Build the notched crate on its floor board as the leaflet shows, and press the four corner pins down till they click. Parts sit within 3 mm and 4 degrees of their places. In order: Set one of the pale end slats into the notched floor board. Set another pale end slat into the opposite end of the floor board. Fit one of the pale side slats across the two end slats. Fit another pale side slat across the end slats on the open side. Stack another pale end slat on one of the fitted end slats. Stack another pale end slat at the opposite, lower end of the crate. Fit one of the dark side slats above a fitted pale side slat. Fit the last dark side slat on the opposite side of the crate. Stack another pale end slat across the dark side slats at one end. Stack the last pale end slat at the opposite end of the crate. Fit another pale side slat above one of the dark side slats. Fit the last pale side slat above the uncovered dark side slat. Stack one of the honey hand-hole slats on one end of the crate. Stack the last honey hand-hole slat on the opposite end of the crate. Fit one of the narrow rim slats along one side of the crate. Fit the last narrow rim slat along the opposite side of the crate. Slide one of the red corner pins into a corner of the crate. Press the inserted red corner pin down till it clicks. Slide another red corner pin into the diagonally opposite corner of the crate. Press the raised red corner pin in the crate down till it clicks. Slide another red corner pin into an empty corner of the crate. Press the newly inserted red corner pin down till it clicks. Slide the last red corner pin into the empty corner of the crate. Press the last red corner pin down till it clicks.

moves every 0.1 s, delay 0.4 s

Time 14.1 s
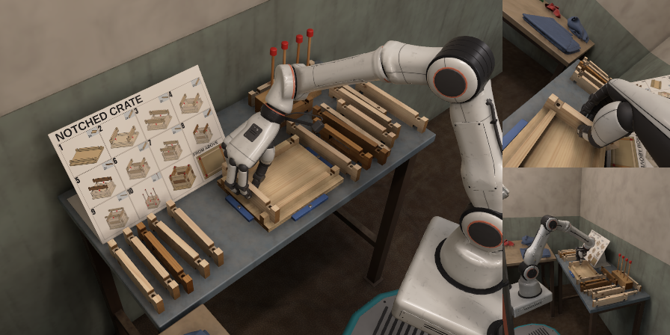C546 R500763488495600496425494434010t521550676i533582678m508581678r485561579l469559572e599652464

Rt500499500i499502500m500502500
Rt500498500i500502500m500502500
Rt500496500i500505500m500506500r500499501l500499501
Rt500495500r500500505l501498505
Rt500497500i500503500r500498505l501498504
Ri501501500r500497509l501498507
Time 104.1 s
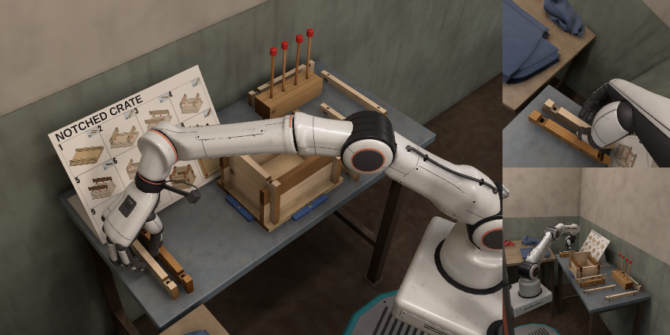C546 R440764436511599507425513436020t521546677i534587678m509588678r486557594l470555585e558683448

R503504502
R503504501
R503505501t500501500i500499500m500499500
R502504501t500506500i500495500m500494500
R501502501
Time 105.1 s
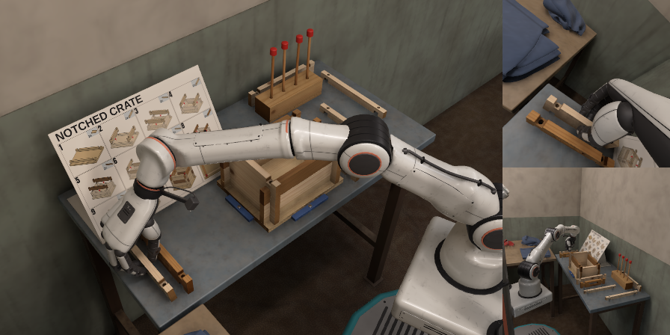C546 R439768435511599507425513436014t522549677i534584678m509583679r486557594l470555585e556685447

Rt503527490i497487495r500500496l501501496
Rr500500496
Rr500501496l500501497
Rr500501496l500501497
R502491500
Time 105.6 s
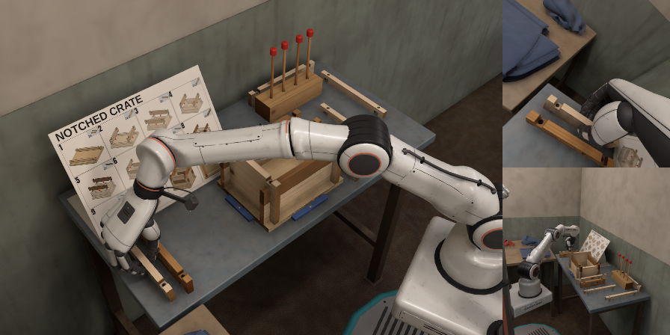C546 R439768435511599507425513436010t521551676i534583678m509583678r486557590l470556581e556685447

R502478501r500501496l500501497
R504463503500500501500
R508454506
R517453514r499502498l500501498
R528457524499500501500
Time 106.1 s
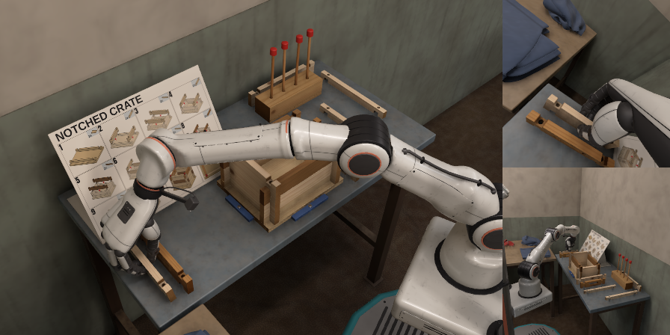C546 R439768435511599507425513436010t521551676i533583678m509582678r486558584l469558576e556685447

R537462532
R541467534499500501500
R543472536499500500500
R545476537499500500500
R545479538
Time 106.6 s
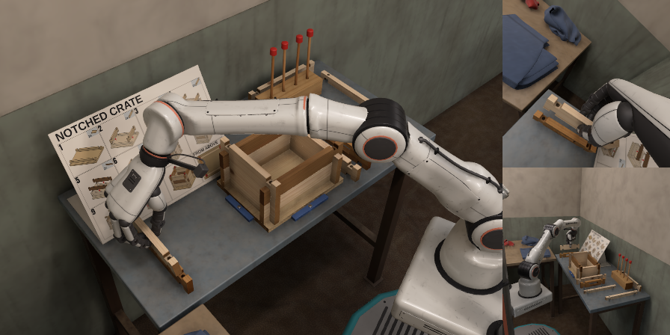C546 R444748440510599507424512436010t521551676i533583678m509582678r486560580l469559573e565673449

R546480539499499500500
R546482539
R547484540499500499500
R547486539499500499500
R547487540499500500500
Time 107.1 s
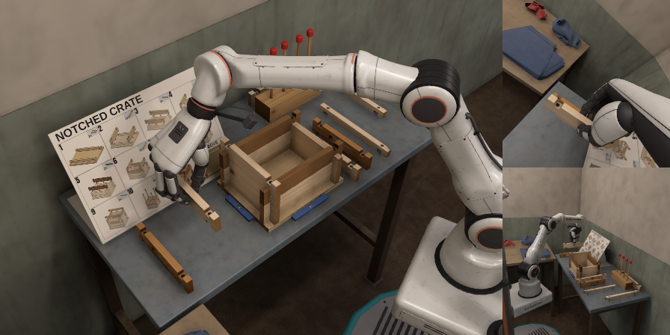C546 R468731460506600505424508436010t521551676i533583678m509582678r485560580l469560572e586656454

R547489540
R547491540499500499500
R547492540499500499500
R547494540
R547496540499499499500
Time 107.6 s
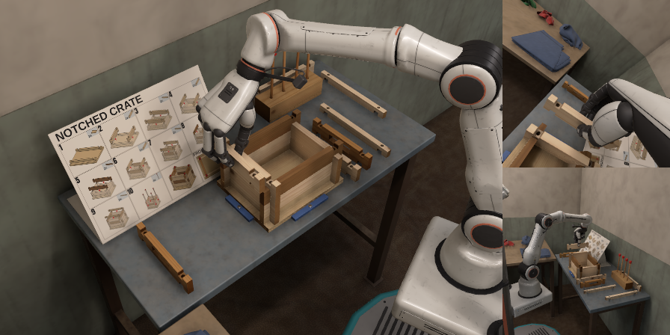C546 R490724479504600503424505435010t521551676i533583678m509582678r485560580l469560572e603648456

R548499540499499500500
R548503540
R547507540499500499500
R541514535499500499500
R531522527
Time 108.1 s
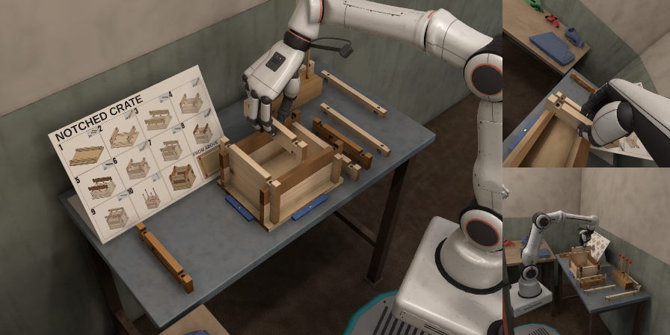C546 R517719503501600500424501435010t521551676i533583678m509582678r485560580l469560572e614645458

R519524516500500499500
R509522508
R503514502
hold
hold
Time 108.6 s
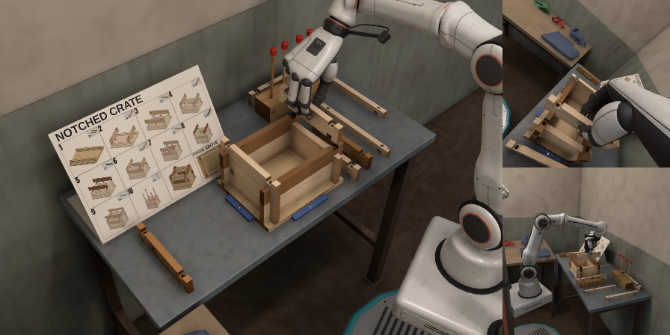C546 R539724521499600498424498435010t521551676i533583678m509582678r485560580l469560572e618646462

hold
hold
hold
R500500499
hold
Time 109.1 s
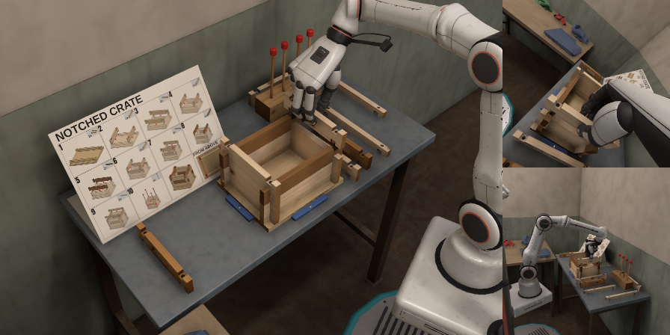C546 R541731523500600498424499435010t521551676i533583678m509582678r485560580l469560572e617646464

hold
R501499499t502526490r500501499
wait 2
R500501500
R500504500499499500500
R500506499
R501505499
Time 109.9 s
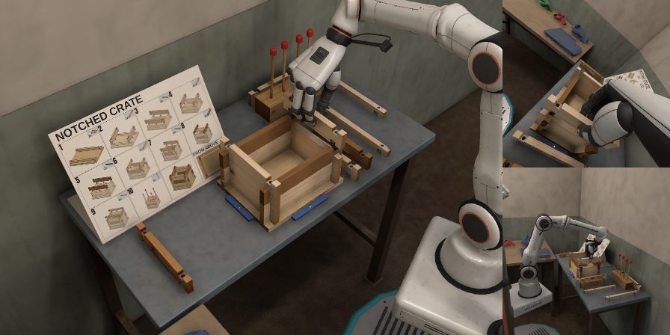C546 R541731523500600499424499435010t521551676i533583678m509583678r486561579l469560572e617646464

R501504499
R501504500
R501504500
R501504499
R501505499
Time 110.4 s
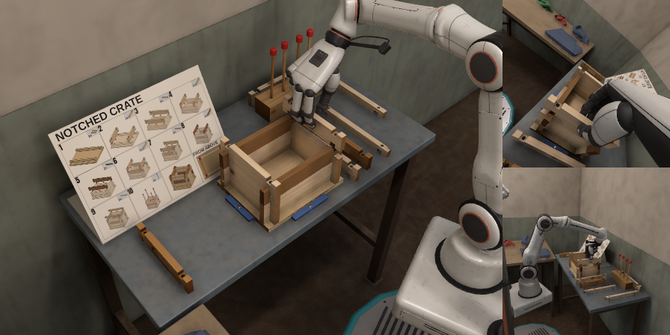C546 R541733523500600498425498434010t521551676i533583678m509583678r486561579l469560572e617647465

R500505499
R500504500
R501504500
R501504499
R501505499
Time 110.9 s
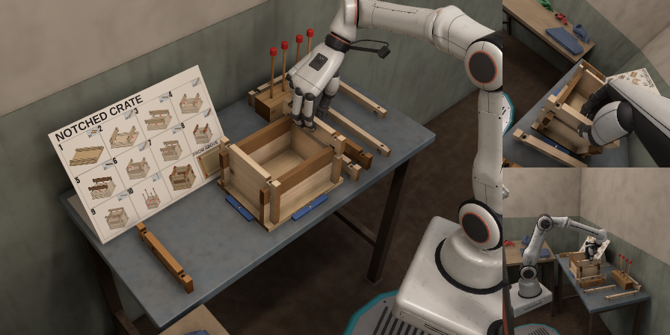C546 R541736523500600498425498434010t521551676i533583678m509583678r486561579l469560572e616647466

R500504499t501522492i499489496m499489495
R501503500t500509497i500495498m500495498
Rt500499500i500501500m500501500
hold
Rt500499500i499502500m500502500
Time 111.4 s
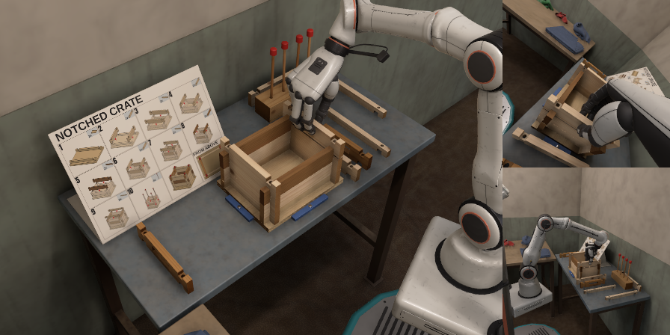C546 R541739523500600498425498434010t521551676i533583678m509582678r486561579l469560572e616647466

Rt500498500i499502500m500502500
Rt500498500i500503500m500503500
Ri500502500
Rt500498500i501500500r500499502l500499502
R500499499r500497509l501497508
Rr500498507l501498505
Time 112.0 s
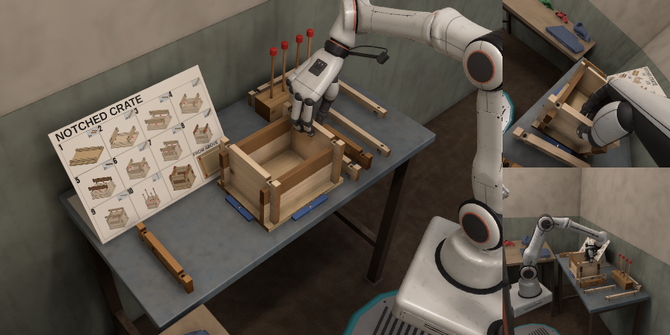C546 R541740523500600498425498434016t521548676i533586678m509585678r486561579l469560572e616647466

Ri500501500l501498507
Ri500501500r500498505l501499506
hold
R501490500500501500500r500498504
R500480500500503500500r500500503l501500501
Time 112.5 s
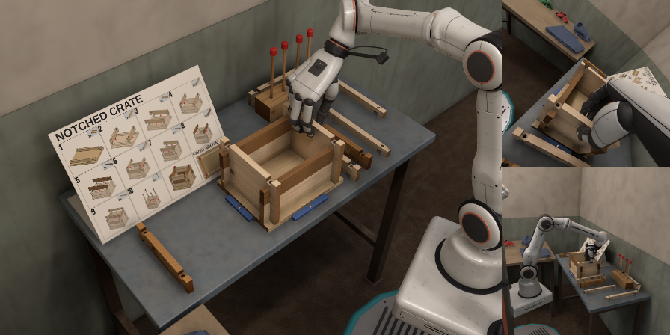C546 R541740523500600498425498434020t521546676i534586678m509587678r486558587l469557578e616647466

R498479502501510500500r500501502
R495486505501518500500r500501502
R493490508501524500500
R492491509502527500500
R492490510502528500500
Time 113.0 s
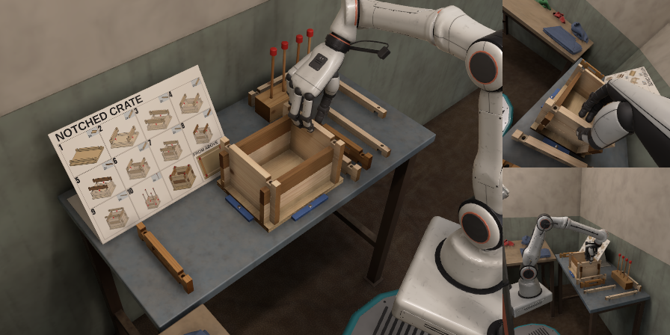C546 R541735523500600498422499437020t521546676i534587678m509587678r486556593l470556584e617647465

R492490510502528500500
R492491511502528500500
R492492511503528500500
R492493512503528500500
R492494512502528500500
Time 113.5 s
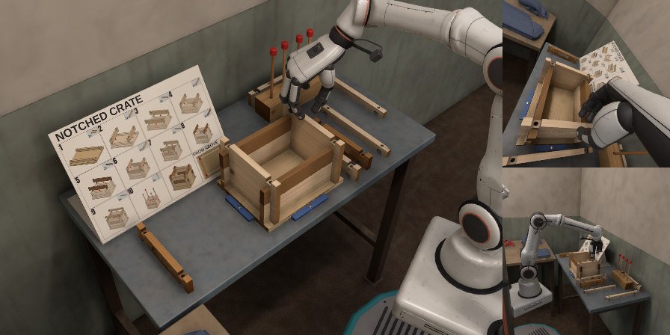C546 R537730529501600499402501479020t521546676i534587678m509587678r486557594l470556584e622644457

R493495513502527500500
R493495513502527499500
R493496513502527499500
R492497514502526499500
R493498514502526499500
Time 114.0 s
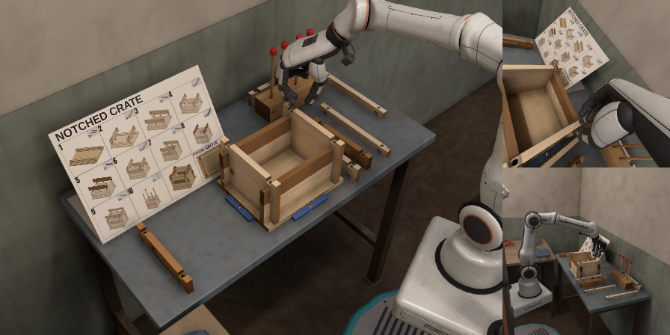C546 R532727535504600500405503532020t521546676i534587678m509587678r486557594l470556584e625642450

R493499514502527498500
R494501515502528498500
R494502516501528498500
R495504515501528499500
R495505515501528498500
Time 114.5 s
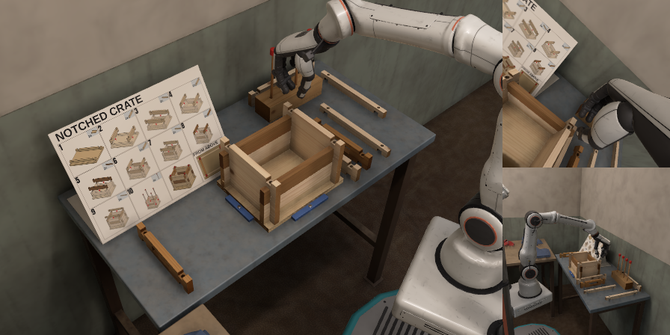C546 R529725543506600499432505573020t521546676i534587678m509587678r486557594l470556584e624643450

R496507514500528498500
R497509513500527498500
R499511512500527498500
R499512511500528498500
R501514509499528498500
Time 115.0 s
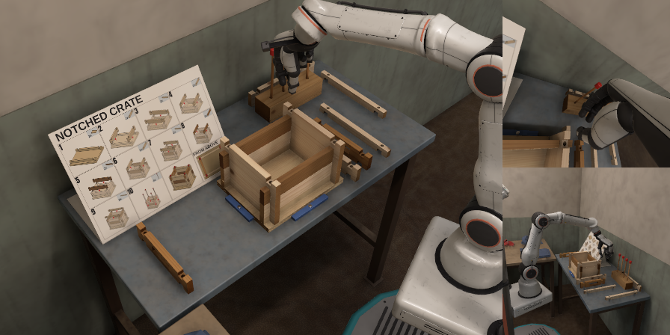C546 R526727551507600496479506598020t521546676i534587678m509587678r486557594l470556584e614645456

R502516507499528499500
R503516505499528499500
R503516503499528499500
R505519502499527499500
R507523500498525499500
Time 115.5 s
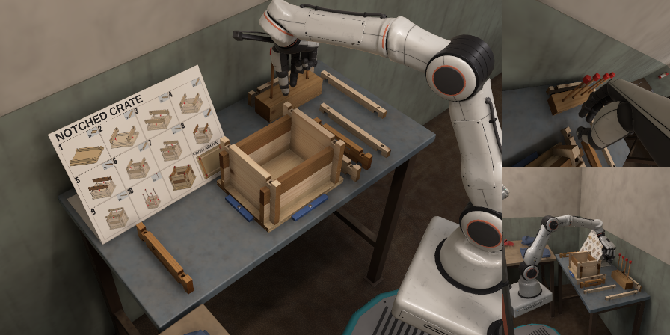C546 R525734557506599491531507595020t521546676i534587678m509587678r486557594l470556584e599652466

R509530497498517499500
R512536493499508499500
R511533492
R506524495
R502513498
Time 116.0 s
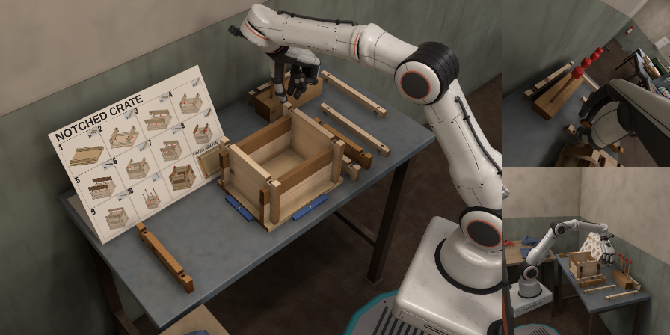C546 R527744558501599488572508569020t521546676i534587678m509587678r486557594l470556584e588662475

R501505499
hold
hold
R501499500
R501501501
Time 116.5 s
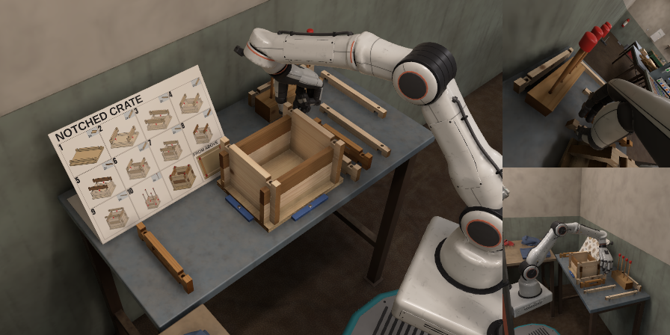C546 R530758556501599487575508566020t521546676i534587678m509587678r486557594l470556584e587663476

R501503501
R501507500
R501510499
R500511500
R500510500
R501509499
R501508499
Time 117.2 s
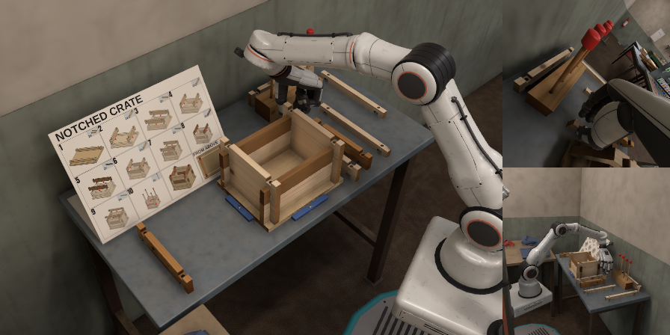C546 R531759556501599487575508566020t521546676i534587678m509587678r486557594l470556584e587663477

R501507500
R501506500501500500500
R501505500
R500504499t500502500i500498500m500497500
R501503500t500505500i500496500m500495500
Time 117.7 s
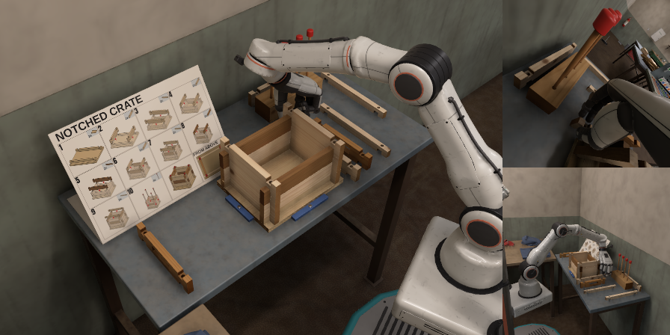C546 R530765556501599487574508566020t521546676i534587678m509587678r486557594l470556584e585665477

Ri500496500m500495500
R501500500t500504500i500495500m500494500
Rt500499500i500495500m500500499
Rt501506498i499498499m500497498r500500499
Rt502518494i498495497m500493496r500501496l500500497
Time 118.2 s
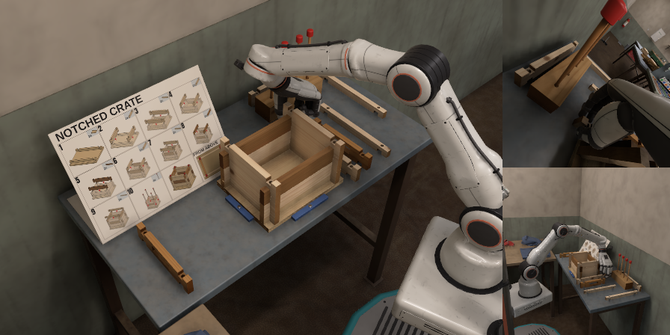C546 R530768556502599488574507566016t521548677i534586678m509585678r486557594l470556584e585665478

Rt503528490i498491496m499488495r500500496
Rt503527490i498489496m499487494r500500496l501501496
Ri498488496r500500496l501501496
Rt503525491r500500496
R501497499r500501496l500501497
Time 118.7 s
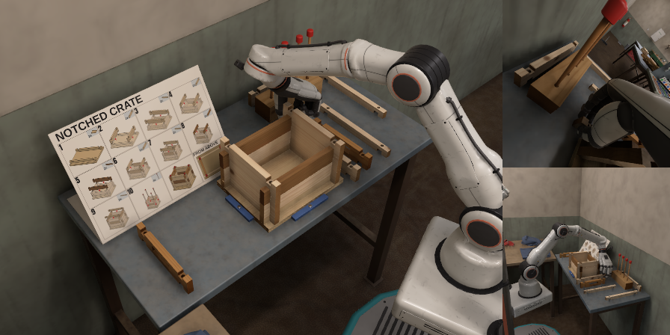C546 R531769556501599488574507566012t521549676i533583678m509582678r486557593l470556583e585665478

R501486499r500501496l500501497
R501472499
R503458501r499501496l500501497
R509455503
R528469513
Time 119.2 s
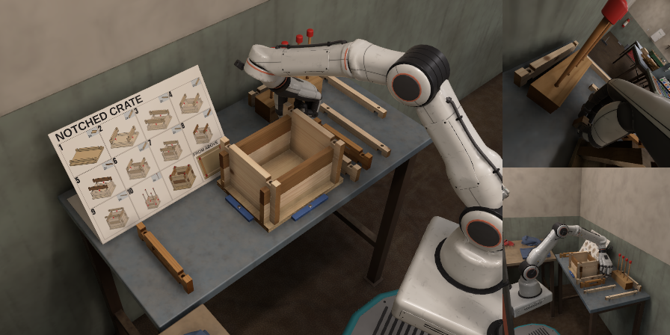C546 R531768556502599488574507566010t521551676i533583678m509582678r486557586l470557578e585665478

R546490523500501499500r500502498l500501498
R556505528500501498500
R556510527501501498500
R556514526
R554517525501501498500
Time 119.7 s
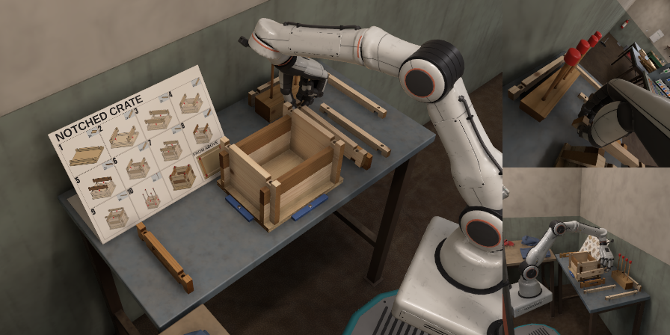C546 R536750559501599489574507566010t521551676i533582678m509582678r486558581l469559574e591660475

R547517522502501498500
R538517518502501498500
R524516511
R511515504
R503509500
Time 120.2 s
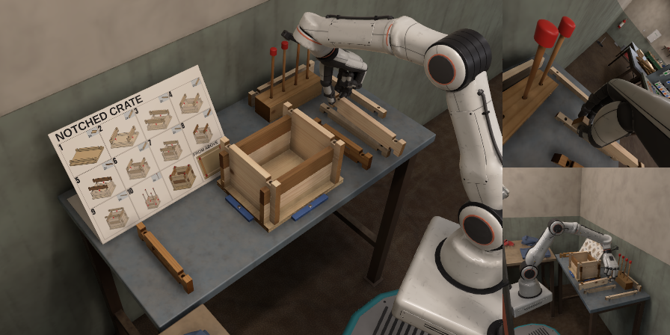C546 R562755572502599489575506565010t521551676i533582678m509582678r486560579l469560572e603656478

hold
R500499499
hold
R500500499500501499500
R500501500499501497500
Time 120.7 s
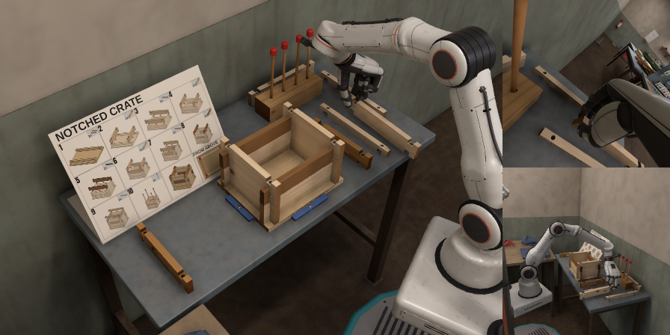C546 R577764579504599490576503565010t521551676i533582678m509582678r486560579l469560572e605656481

R500504500498500496500
R500505500497500495500
R500505500498500496500
R500505500
R500504499
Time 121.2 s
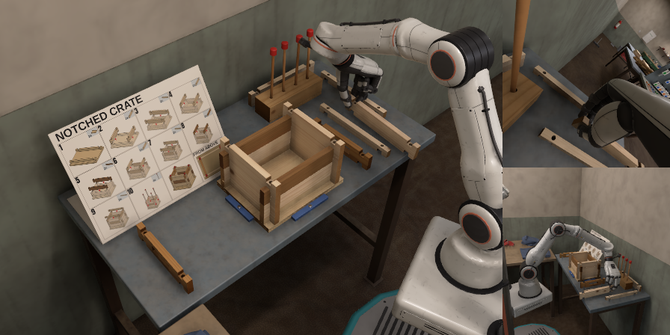C546 R577765579506599490577502564010t521551676i533582678m509582678r486560579l469560572e604657482

R501504498t502521493i499490497m499488495r500501500
Rt501509498i499496499m499495498
Rt500499500i500501500m500501500r500499500
Rt500499500r500499500
Rt500499500i500502500m500502500
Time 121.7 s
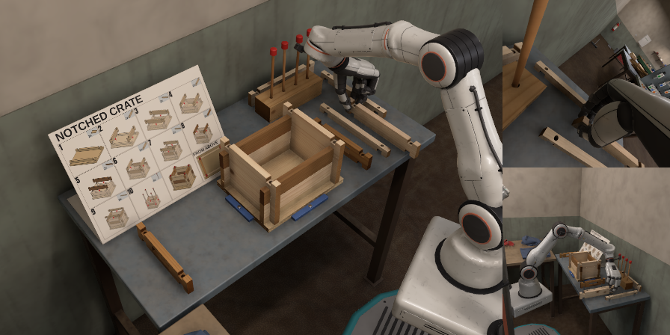C546 R577768579511599488577500564010t521551676i533582678m509582678r486560579l469560572e601660485

R500500500t500499500i500502500m500502500
Rt500496500i500505500m500505500r500500501l500500501
Rt500494500i500505500m500505500r500499502l500499502
Rt501496500r500498508l501497507
Rr500498506l502495507
Rl501498507
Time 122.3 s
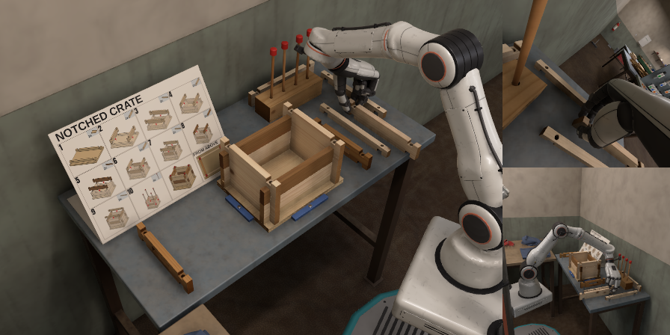C546 R577769579511599488577500564016t521548676i533585678m509585678r486560580l469560572e601660485

Rr500500503
Rl500501504
Rr500500503
Rr499500503
R501498499r499500503l501499501
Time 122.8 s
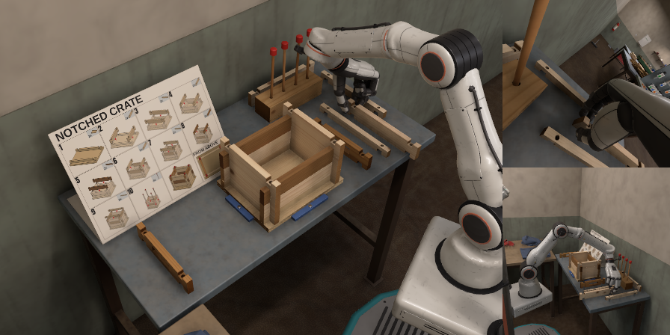C546 R577769579511599487577500564025t521543676i533590678m509590678r486557587l470555580e601660485

R501489498r500500503
R502478497
R511474487502500502500
R523477473504500504500
R532481462506500505500
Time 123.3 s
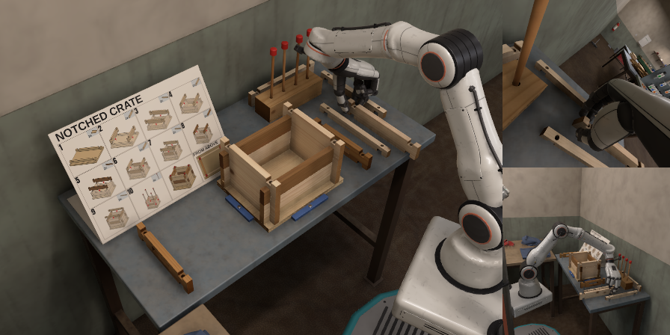C546 R577768579511599487577500564026t522543676i533590678m509590678r486557592l470555584e601660485

R534484458506500505500
R533490460505500504500
R529497466504500504500
R518506479
R507512491
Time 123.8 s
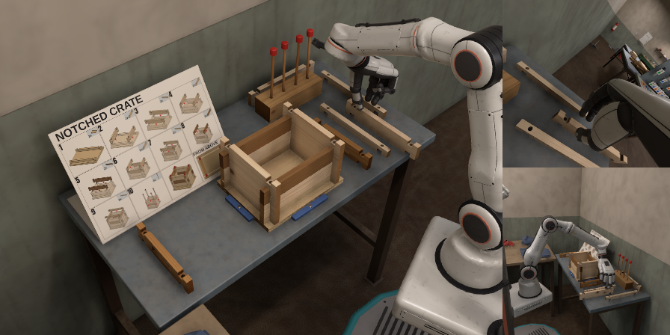C546 R587757568505600495577500564026t522543676i533590678m509590678r486557593l470555585e612650471

R500511499
hold
R500500500500500500500
hold
hold
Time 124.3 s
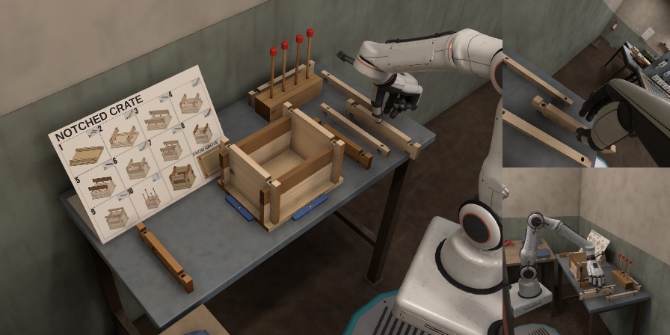C546 R596758556499600500576500564026t522543676i533590678m509590678r486557593l470555585e624643454

R500507500
R500515500
R500518500500501500500
R500516500t500502500i500498500m500496499
R500511500t500504500i500496500m500494499
